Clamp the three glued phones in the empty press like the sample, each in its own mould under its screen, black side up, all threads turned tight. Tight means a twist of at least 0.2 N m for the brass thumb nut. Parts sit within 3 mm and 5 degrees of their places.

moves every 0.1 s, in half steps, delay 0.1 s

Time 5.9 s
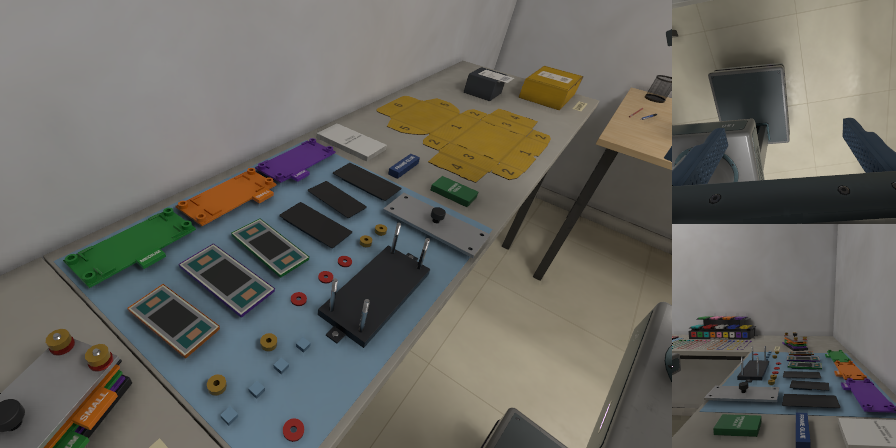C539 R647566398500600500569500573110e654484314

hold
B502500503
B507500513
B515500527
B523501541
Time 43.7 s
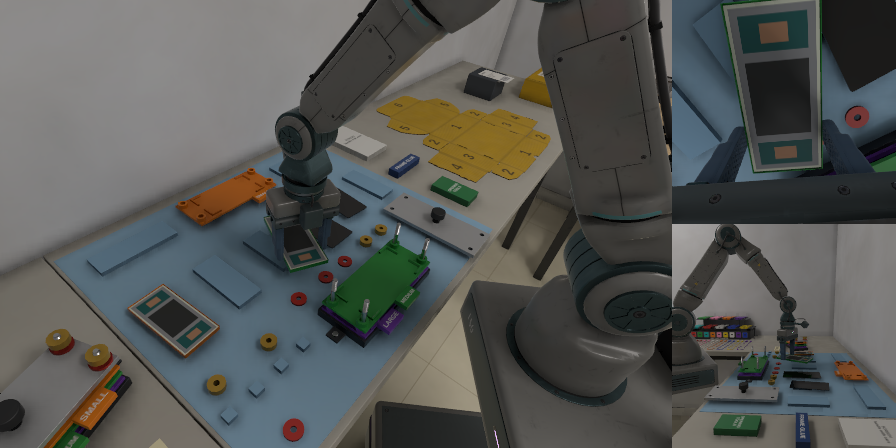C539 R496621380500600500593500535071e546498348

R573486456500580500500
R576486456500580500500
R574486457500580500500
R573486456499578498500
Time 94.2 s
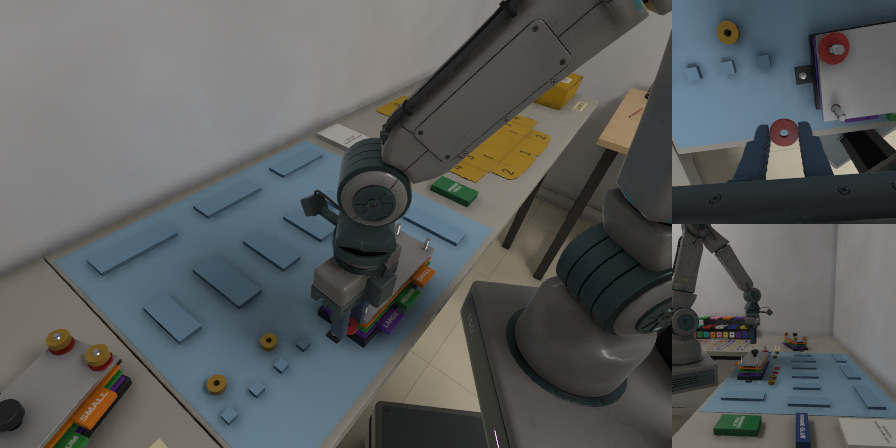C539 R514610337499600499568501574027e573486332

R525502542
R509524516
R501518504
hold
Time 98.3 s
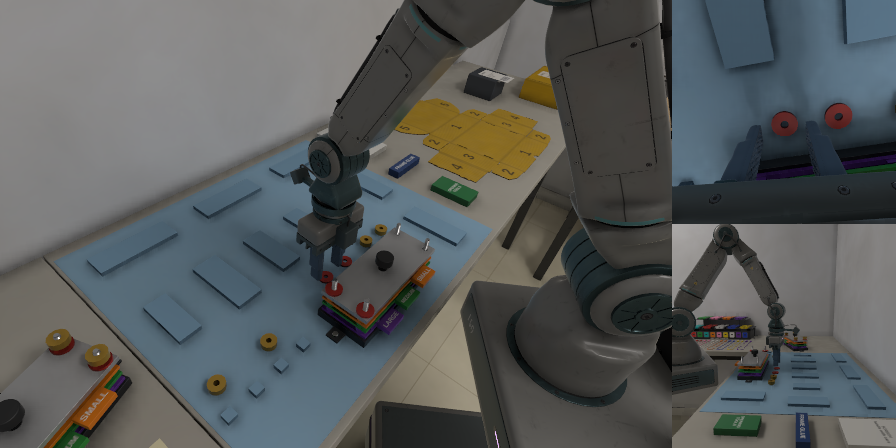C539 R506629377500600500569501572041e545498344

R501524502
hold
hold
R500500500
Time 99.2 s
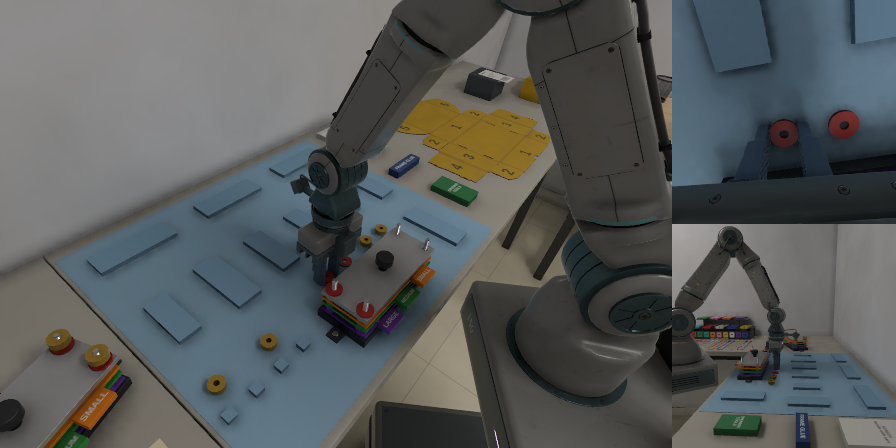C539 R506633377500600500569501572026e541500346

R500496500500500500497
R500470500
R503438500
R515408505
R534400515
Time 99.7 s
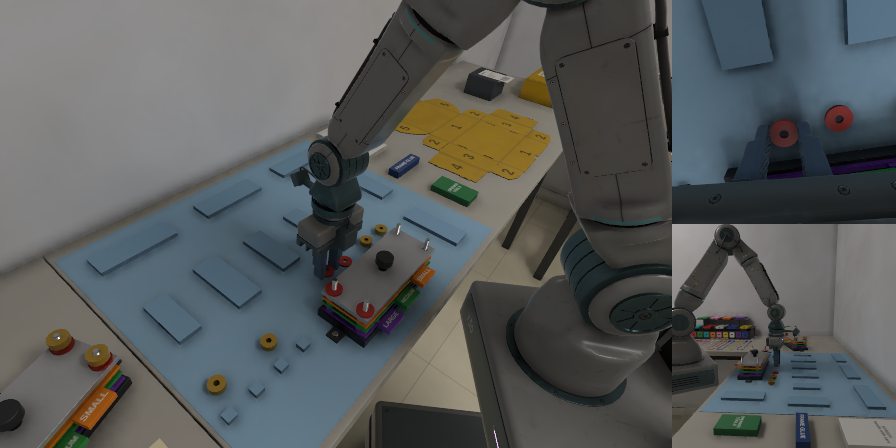C539 R506625377500600500569501572025e550495343

R566422533
R593452547
R607474554
R605480552
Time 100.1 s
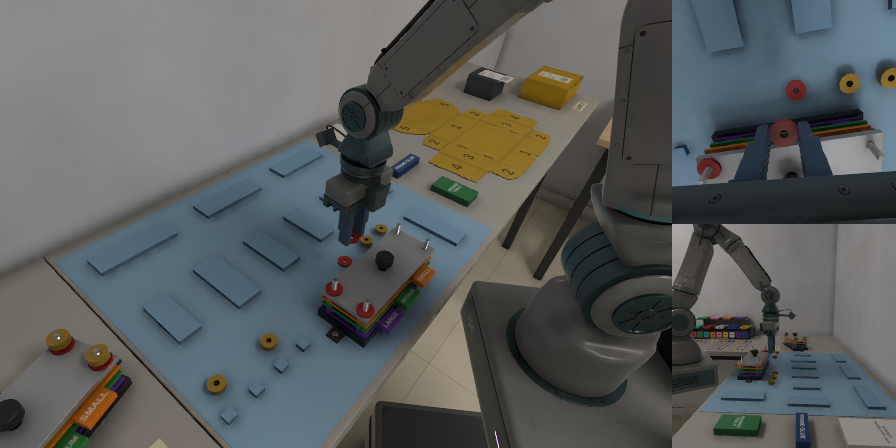C539 R518612383499600500569501572025e564489343

R588486541
R563490530
R533496517
R511498507
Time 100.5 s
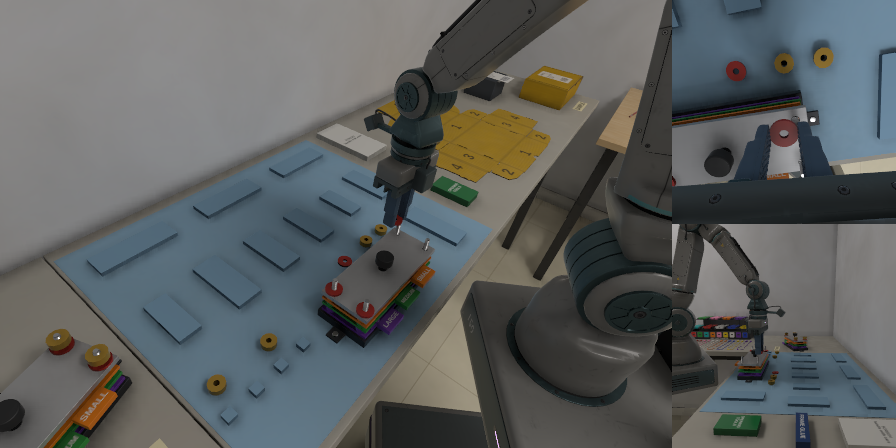C539 R536608391499600499569501572025e575486344

hold
hold
R500512500
R501524502499500498500
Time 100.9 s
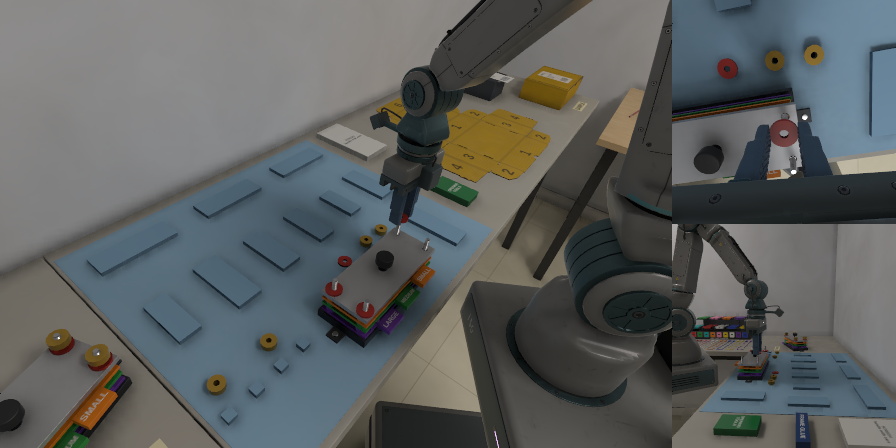C539 R538608392500600500569501572025e575486344

R500530500
R500530500
R500530500
R500528500
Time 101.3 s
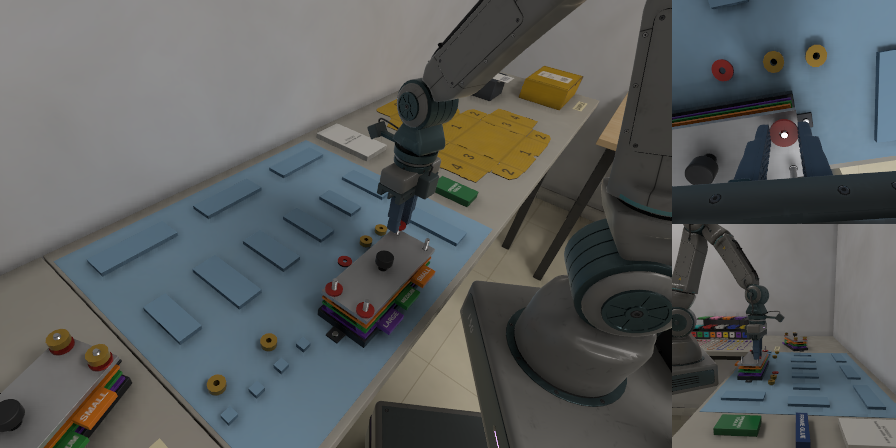C539 R538613392500600499569501572025e570488346

R500518500
hold
hold
R500500500
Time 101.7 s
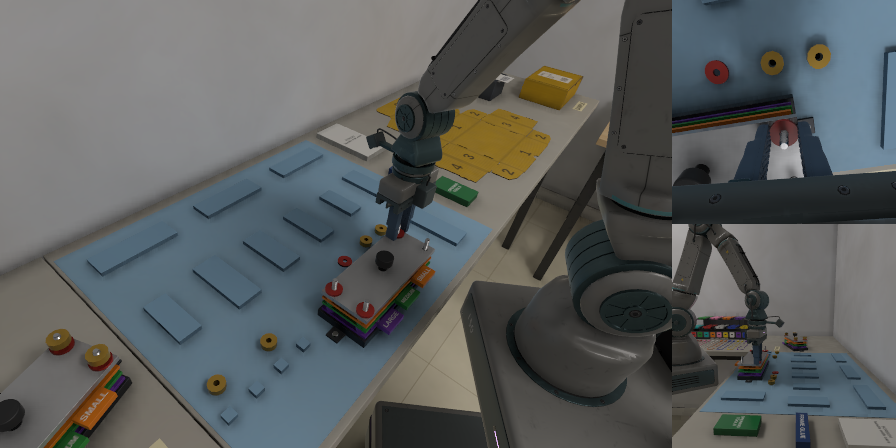C539 R538617392500600499569501572025e567489348

R500500500500500500515
hold
hold
hold
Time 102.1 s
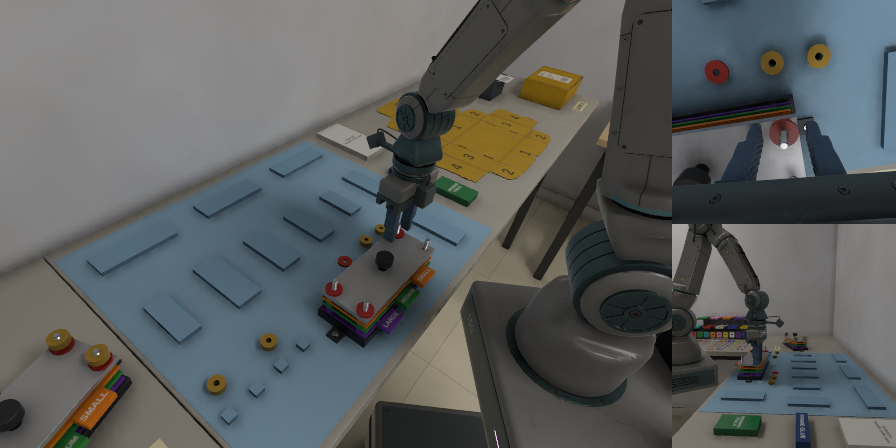C539 R538617392500600499569501572040e567489348

R500496500
R497476500
R492454499
R468454493
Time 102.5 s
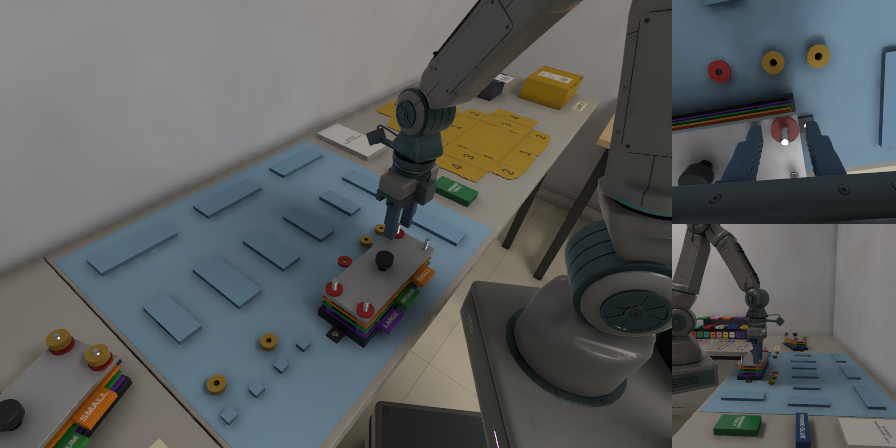C539 R537614392500600499569501572040e568488347

R439472487500502500500
R406500483
R395524479501504502500
R419560482
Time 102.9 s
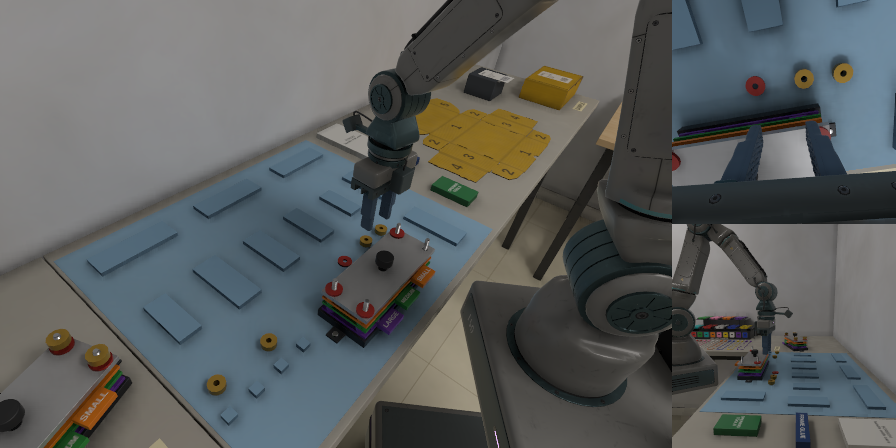C539 R523610390500600499570500571040e567488345

R455584491
R486580499
R497556500
R502528499
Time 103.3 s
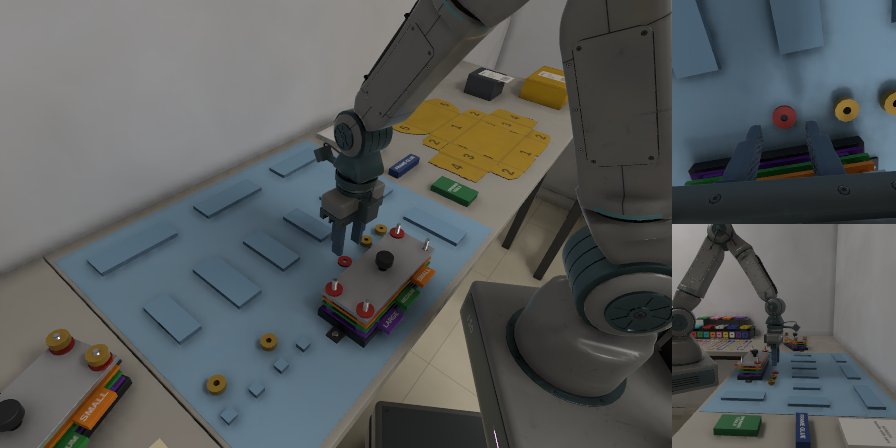C539 R515625388500600499571500571040e551495348

hold
hold
hold
R500516500
R500532500
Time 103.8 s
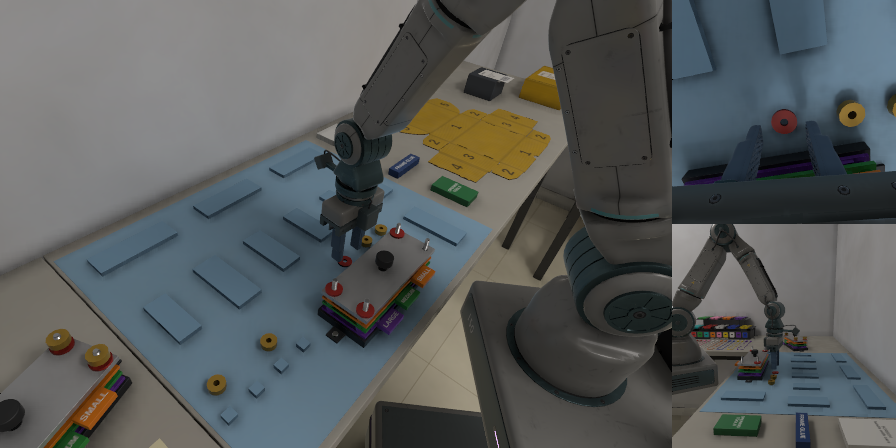C539 R515627388499600500571501571040e548497350

R500534500
R500524500
hold
R500504500
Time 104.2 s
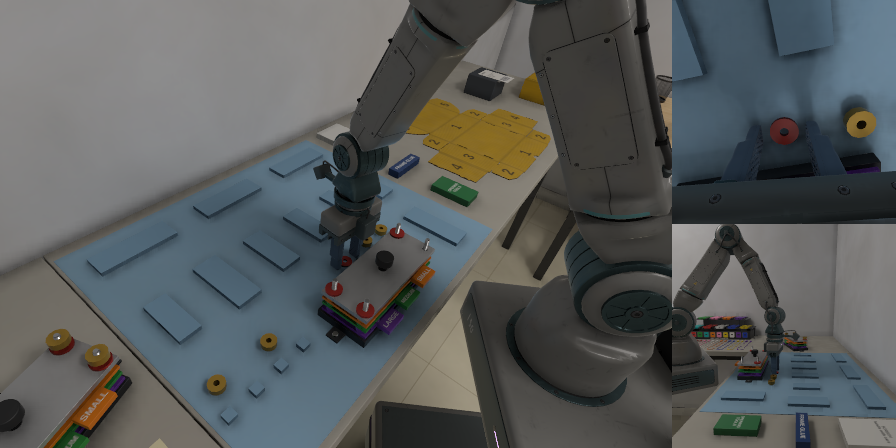C539 R515633388500600500571501571040e544499352

hold
hold
R500500500502500499483
hold
R500500500500500500500
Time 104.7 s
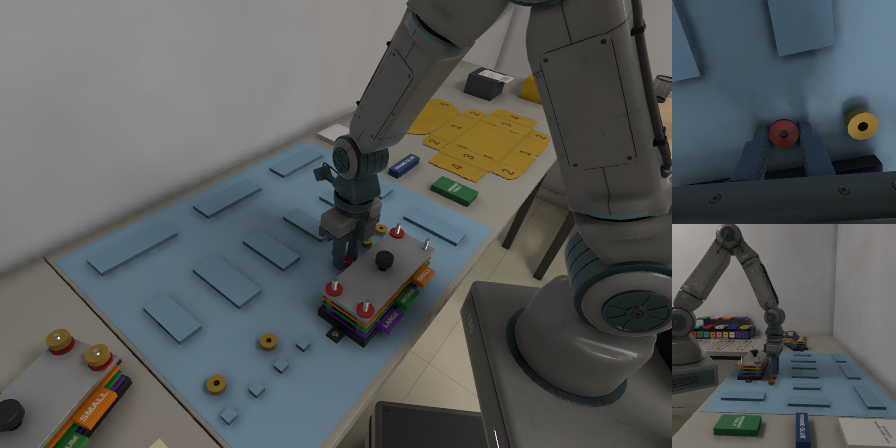C539 R515634388500600500571500571027e544500352

hold
R501486502
R500462500500500500495
R510436497
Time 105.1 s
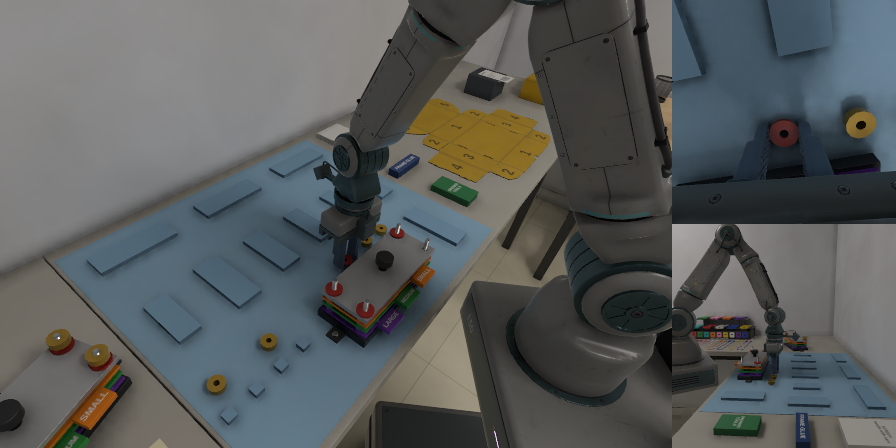C539 R515632388500600500571500571027e545499352

R529418494
R552416490
R569424488
R570442487
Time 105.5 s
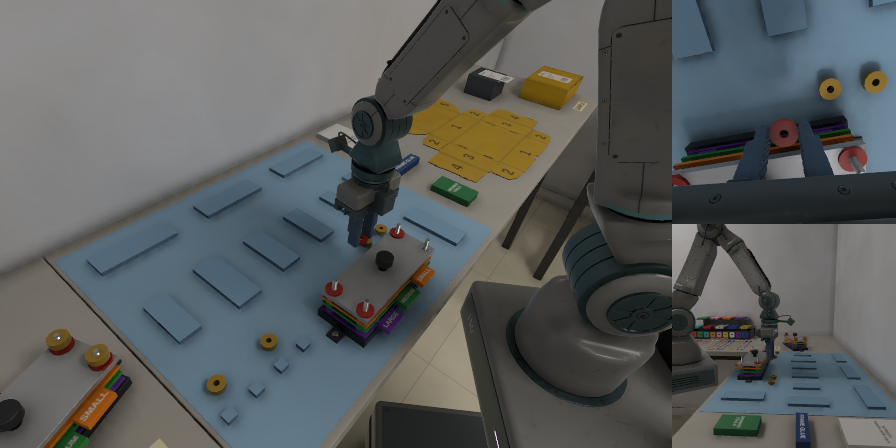C539 R522616386499600500571500571027e559491346

R556460489
R534476494
R514490498
hold
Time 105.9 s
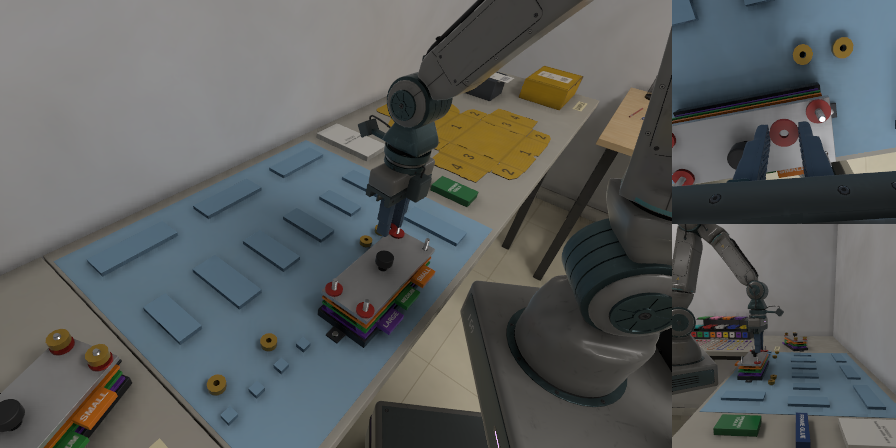C539 R532608385499600500571500571027e575486342

hold
hold
B496500500
B483500500
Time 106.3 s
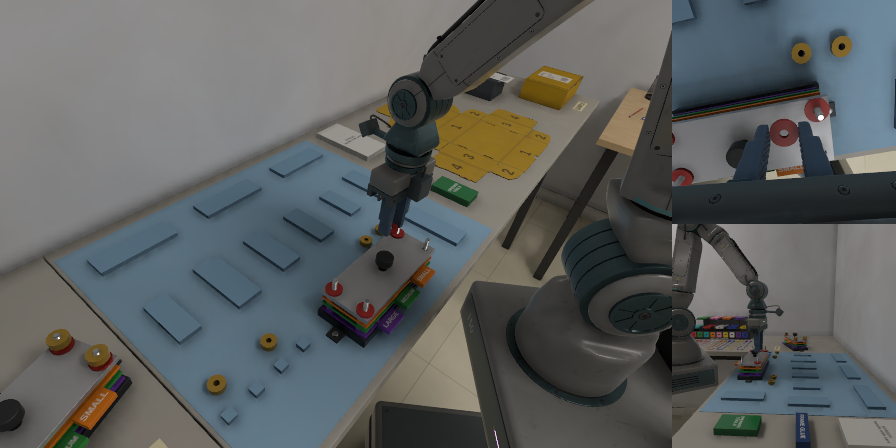C539 R532608385500600500571500571027e576486342

B467500500
B457500500
B459500500
B472500500
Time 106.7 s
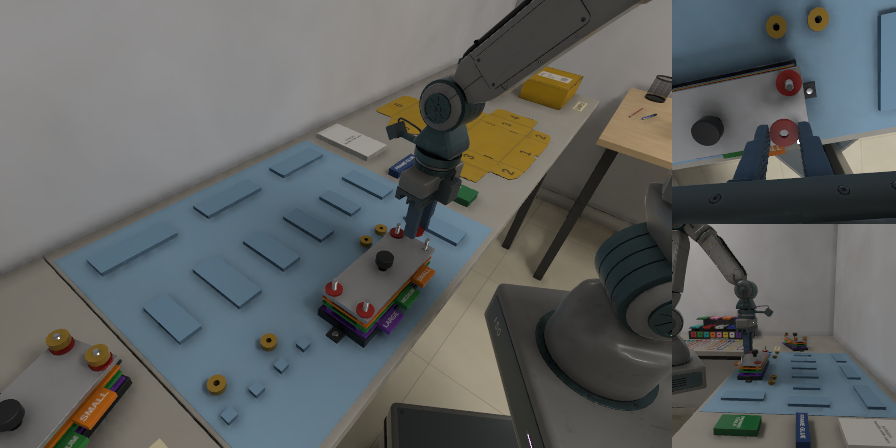C539 R546608384500600500571500571027e587486341

hold
hold
hold
hold
